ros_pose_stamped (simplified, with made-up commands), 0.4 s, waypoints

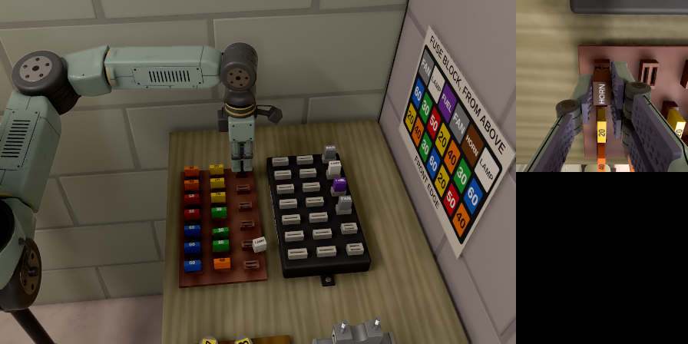R 623 333 58, 0 0 -100, 1 -100 0, 16. Base. Camera 587 -424 823, 7 68 -73, 100 -9 1
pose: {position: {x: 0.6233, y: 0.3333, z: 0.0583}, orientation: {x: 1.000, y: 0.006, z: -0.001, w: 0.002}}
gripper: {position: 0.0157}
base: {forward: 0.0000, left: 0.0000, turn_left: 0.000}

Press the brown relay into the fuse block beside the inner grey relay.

pose: {position: {x: 0.6695, y: 0.2889, z: 0.0983}, orientation: {x: 1.000, y: 0.002, z: 0.002, w: 0.000}}
gripper: {position: 0.0080}
base: {forward: -0.0002, left: 0.0000, turn_left: 0.000}
